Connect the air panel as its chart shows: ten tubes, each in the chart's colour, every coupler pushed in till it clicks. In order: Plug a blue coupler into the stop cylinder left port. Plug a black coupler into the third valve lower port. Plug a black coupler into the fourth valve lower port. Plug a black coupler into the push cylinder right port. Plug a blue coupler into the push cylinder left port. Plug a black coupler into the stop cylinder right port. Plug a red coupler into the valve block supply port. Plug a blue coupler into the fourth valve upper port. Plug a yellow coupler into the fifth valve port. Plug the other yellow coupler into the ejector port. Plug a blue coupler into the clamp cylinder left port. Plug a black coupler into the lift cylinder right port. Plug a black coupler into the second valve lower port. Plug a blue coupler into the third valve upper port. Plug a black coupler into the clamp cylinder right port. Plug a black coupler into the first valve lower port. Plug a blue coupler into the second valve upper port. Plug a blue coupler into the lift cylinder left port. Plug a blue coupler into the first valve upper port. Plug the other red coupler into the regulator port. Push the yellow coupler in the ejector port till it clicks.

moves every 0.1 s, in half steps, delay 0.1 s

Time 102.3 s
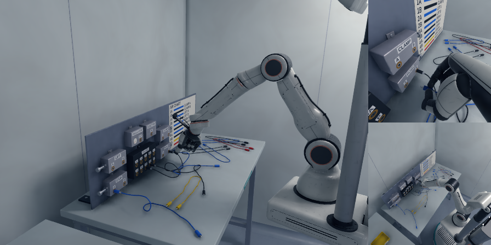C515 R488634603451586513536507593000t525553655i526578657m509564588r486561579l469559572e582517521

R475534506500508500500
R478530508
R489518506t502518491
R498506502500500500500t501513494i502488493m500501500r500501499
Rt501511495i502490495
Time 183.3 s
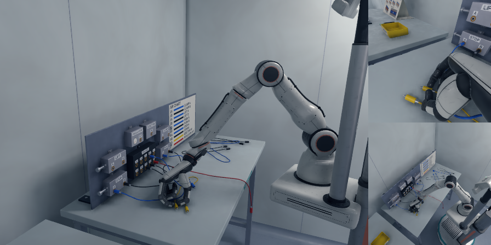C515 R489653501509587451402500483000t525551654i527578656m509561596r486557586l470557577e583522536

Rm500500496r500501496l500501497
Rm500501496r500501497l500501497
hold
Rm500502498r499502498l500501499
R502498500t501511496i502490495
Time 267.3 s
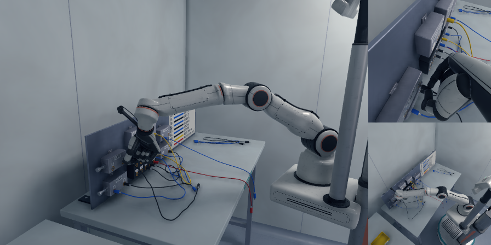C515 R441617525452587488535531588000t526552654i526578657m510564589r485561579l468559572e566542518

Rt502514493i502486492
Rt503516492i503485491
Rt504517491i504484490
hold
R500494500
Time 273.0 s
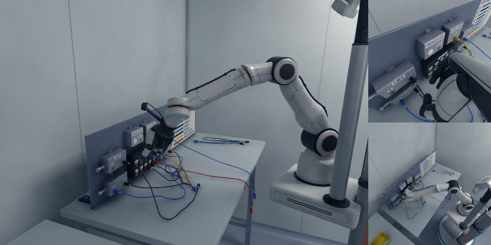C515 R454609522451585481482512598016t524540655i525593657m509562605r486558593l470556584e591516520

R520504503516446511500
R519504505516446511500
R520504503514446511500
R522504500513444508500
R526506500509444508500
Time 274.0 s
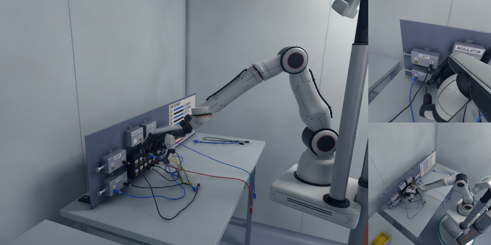C515 R467613521472586457406485531016t524540655i525593657m509562605r486558593l470556584e603509533

R528504503507444505500
R528504503508444503500
R530506505508442501500
R530508505508442499500
R532508505511442498500
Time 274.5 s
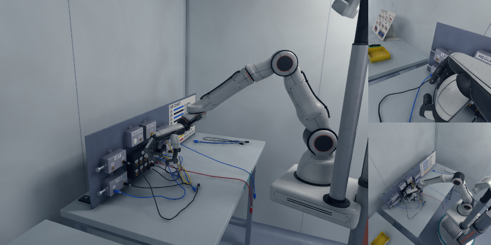C515 R476616521494589456404482477016t524540655i525593657m509562605r486558593l470556584e596513540

R532506505511442498500
R530506505509444497500
R529508507509444495500
R531510507509442495500
R531510509509442495500
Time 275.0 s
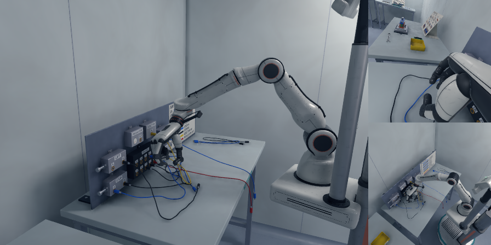C515 R485619523517593469430489429016t524540655i525593657m509562605r486558593l470556584e585522545

R531510509509442493500
R531510509509442493500
R531514507509442493500
R531514507510442492500
R531516509508442491500
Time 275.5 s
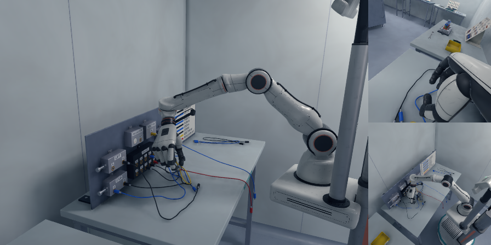C515 R495622526533594492478500402016t524540655i525593657m509562605r486558593l470556584e573533544

R531518511508444491500
R530520513506444489500
R528522513506442489500
R526524515506442489500
R526522513504446487500
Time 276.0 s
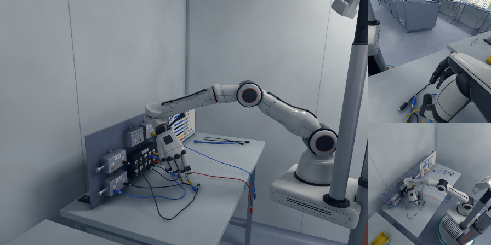C515 R503628531538591517532505405016t524540655i525593657m509562605r486558593l470556584e564546539

R524520512502452486500
R518520511500460488500
R515522509502468490500
R511532506501476492500
R508542503501484496500
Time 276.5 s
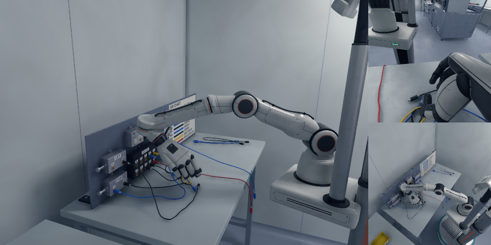C515 R507634535537587532563501422016t524540655i525593657m509562605r486558593l470556584e559555533

R506546503500492498500
R504542503
R502526500
hold
hold
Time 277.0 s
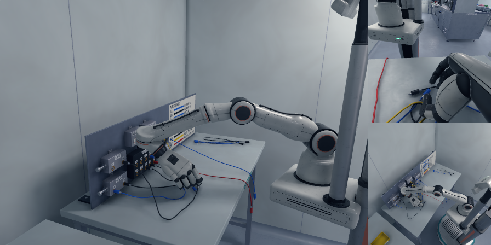C515 R507643535538587533566500425016t524540655i525593657m509562605r486558593l470556584e557560533

R516500513
R530506524
R534512528
R530516526500502500500
R523520518
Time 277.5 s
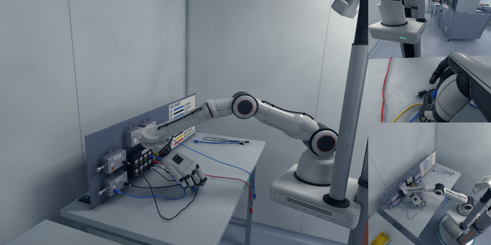C515 R513646541538587533565501424016t524540655i525593657m509562605r486558593l470556584e560553536

R514524511
R508522503
R506520501
R504516499
R502514500t500505500i500497500
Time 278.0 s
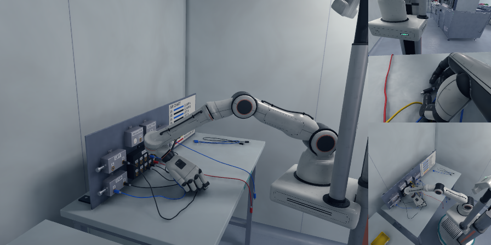C515 R515652542538586533565500424016t525539655i525593657m509562605r486558593l470556584e559555536

R502508500t500507500i501495500
Ri500495500
Rt499500499i500494499
Ri500494500
Ri501495500
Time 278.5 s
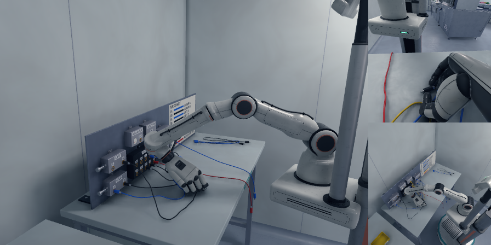C515 R515653542537587534565502424010t526542655i525586657m509561605r486558593l470556584e559555536

Ri501495500
Ri501494499
Ri500495500
Rt499504500i500499499
Rt499508499i500496498m500500498r500500498l500500498
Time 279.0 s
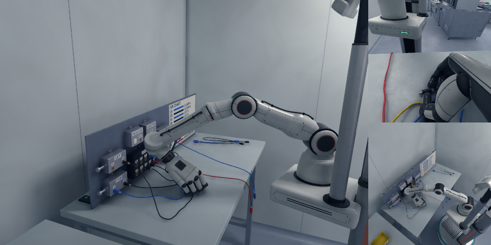C515 R515653542537587533565502424008t526541654i526580657m509561605r486558593l470556584e559555536

Rt499510498i501494497m500500495r500500496l501500496
Ri501495498r500500496
Rm500500495r500500496l501501496
Rt499507498i500496499m500500496r500500496l500501496
Rt499508498m500500496r500501496
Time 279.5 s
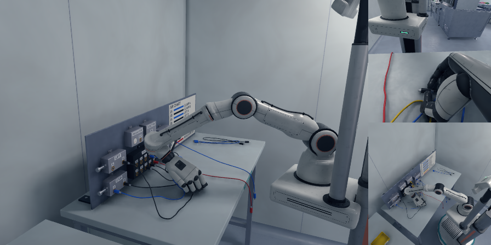C515 R515653543537587533565501424001t526547654i527576655m509561598r486557587l470557579e559555536

Rt500508498i501495498m500500496r500501496l500501497
Rt499510497i501494497m500501496r500501497l500501497
Ri501493497m500501496r500501497
Rt499511496i501492496m500501497r499501497l500501498
Rm500501497r499501497l500501498
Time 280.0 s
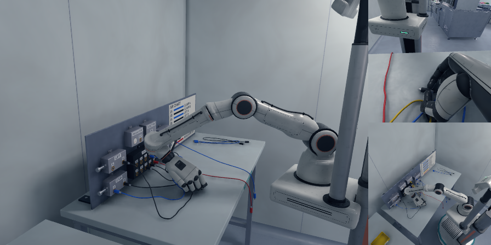C515 R515653542537587533565501424000t526548655i527575656m509563592r486559582l469558574e559555536

Rt500511496r499502498l500501498
Rr500502498
hold
R507498497
R509488497
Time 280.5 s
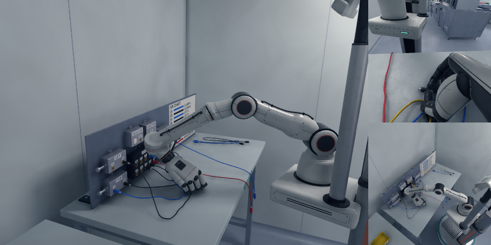C515 R515652542537587533565501424000t526548655i526575656m509563590r486561580l469559572e559554536

R516484491498498500500
R529488483498494500500
R541494477500492500500
R543496473500490500500
R537498476500492500500
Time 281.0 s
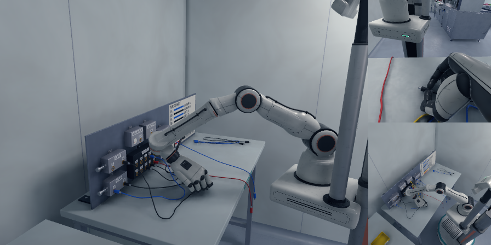C515 R522651537535587535570501428000t526549655i526576656m509563590r486561580l469559572e563546533

R523508486500496498500
R511512494i501492496
R506508499498500500500t499505498i500499498m500498504r500498505l500500503
R502500500t498499499i499508500m500499511l502496507
Rt498497500i498512500m500499513r500497511l501497510
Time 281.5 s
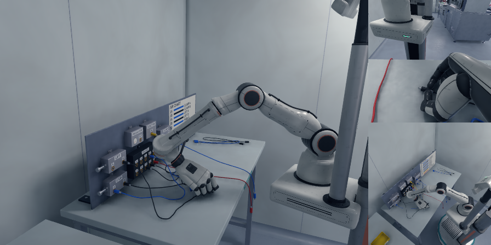C515 R525652536535587536571501430000t525550654i526578656m509562595r486559584l469558576e564544531

Rt499495500i499511500l501498508
R500500502t500497500i499505500m500499504r500499506
Rt500499500m499500503r500500503l501500502
R500502500r500500502
R502502500t500507500i500496500
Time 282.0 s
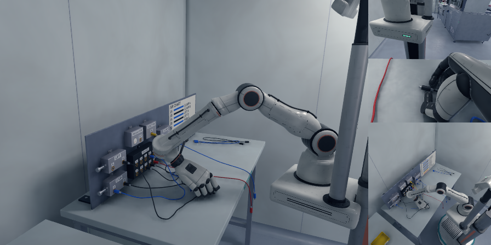C515 R525653536535587536571500430008t525546654i525588656m509561605r486557593l470555584e564545531

Rt500505500
Ri501495500
Rt499502500i500495500
hold
Rt499502501i500496501
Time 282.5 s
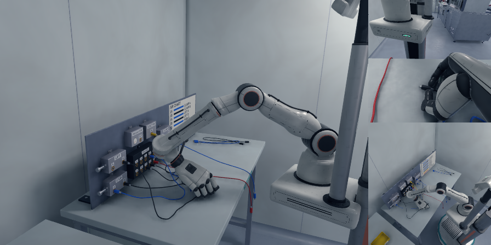C515 R525653536535587536571501430000t525551654i526583656m509561605r486557593l470556584e564545532

Rt500502500i501495500
Rt500499500i500499500
Rt500503498i500497497m500501497r500500498l500500498
Rt500506497i501494496m500500495r500500496l501500496
Rt500507497i501493496r500500496
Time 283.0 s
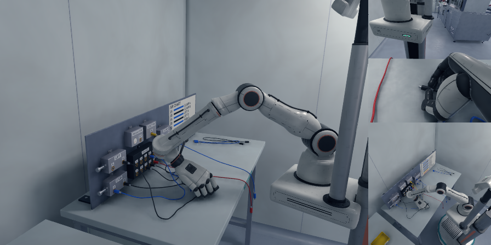C515 R525653536535587536571500430000t525552654i526580656m509562602r486557591l470556582e564545531

Rt500508497i501493497m500500495r500500496l501501496
Rm500500496r500500496l501501496
Rm500500496r500501496
Ri501493497m500500496r500501496l500501497
Rm500500496r500501496l500501497
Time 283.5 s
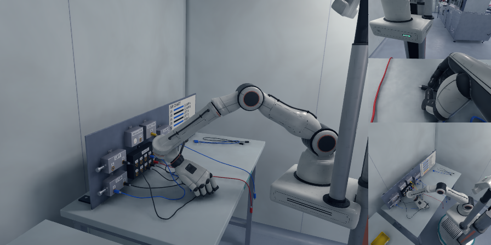C515 R525653536535587536571501430000t525553654i526580656m509562596r486557585l470557577e564545532

Rm500500496r499501496l500501497
R502494498t501512495i502489495m500501496l500501498
R502482498t502516492i503485492r499502498l500501498
R502462500t501513494i502489494m500502498r500502498l500501498
R504444501t501509496i502492496m500502498r500502498l500501498
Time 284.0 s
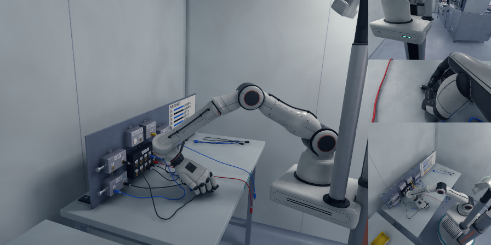C515 R524649536534587536571501430000t525553654i526579656m509563590r486559580l469559573e565543531

R504430501r500502498
R502424500t501510495i502491496m500500499
R500430500500506500500t501512494i501489495
R498446500502512500500t502514493i502488493l500500501
R496462501502520502500t502516492i503486492
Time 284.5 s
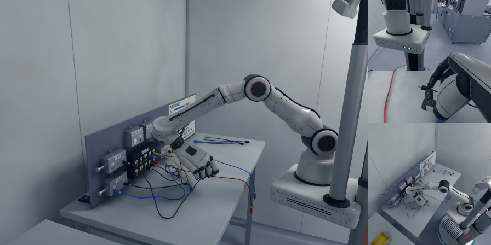C515 R524631535534587534568502427000t525553654i526579656m509564588r486561579l469560572e570535532

R492474501501528504500t502517491i503485491
R486478500501538506500t502516492i502486492l501500500
R480478499501546508500t501513494i501488494
R478474500501552508500t502515492i503487493
R474472500499556508500t502516492i502485492
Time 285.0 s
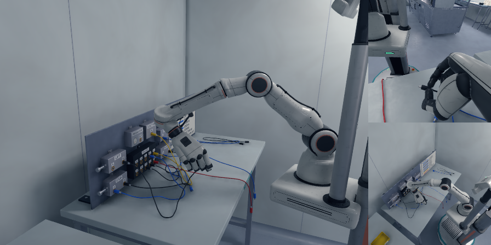C515 R519625534540589521536506407000t525553654i526579656m509564588r486561579l469560572e574532538

R472472499496558510500t503517491
R472474499496558510500
R472476499497558508500t502517491
R467476500495558507500
R467478502495558507500
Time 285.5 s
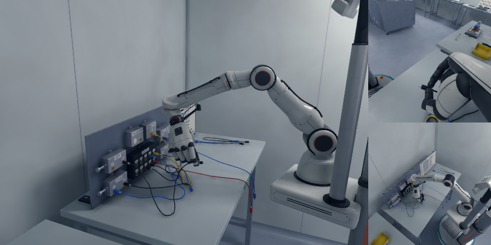C515 R510618533540592496482504402000t525553654i526579656m509564588r486561579l469560572e581525545

R467480502495558507500
R467482502495558507500
R467484500495558507500
R465486500497556508500
R465488502497558508500
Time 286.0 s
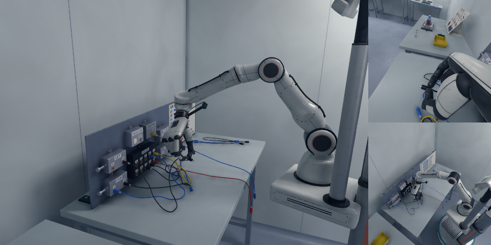C515 R500614532527592473434498425000t525553654i526579656m509564588r486561579l469560572e591517546

R465490504496558510500
R466492506496558510500
R466494506499558508500
R467496504499560508500
R469496503499558508500
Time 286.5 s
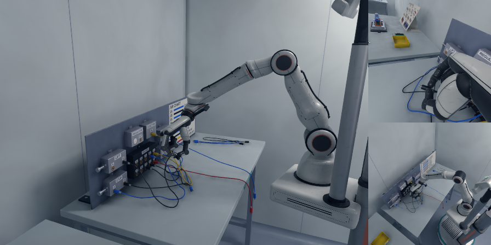C515 R488612532503592460404491472000t525553654i526579656m509564588r486561579l469560572e602510542

R469496505499558508500
R468498507501558506500
R470502507501560506500
R472502509501560506500
R478504510503558505500
